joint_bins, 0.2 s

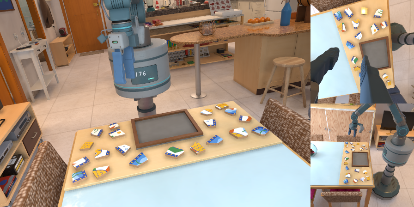R joints 9 31 105 -1 43 -69, 559 -91 1053, 1 -1 -100, -87 50 -1, 60. Torso joints 293. Base. Camera 1309 -118 1295, -89 12 -43, 19 98 -11

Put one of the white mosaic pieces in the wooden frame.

108 127 127 128 130 99 170 128 128 128 128
